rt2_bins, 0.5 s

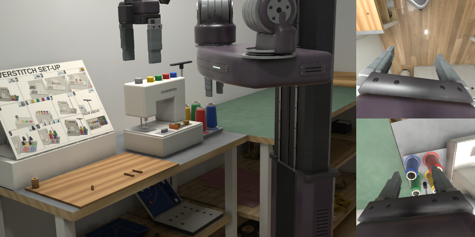R -91 -627 186, 0 -1 -100, 80 60 -1, 70. L 373 181 433, 0 0 -100, -40 92 0, 94. Base. Camera 582 1254 537, -26 -94 -23, -96 27 -3

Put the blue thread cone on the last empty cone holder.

0 125 179 161 128 128 128 64 128 128 128 128 128 128 0 128 128 128
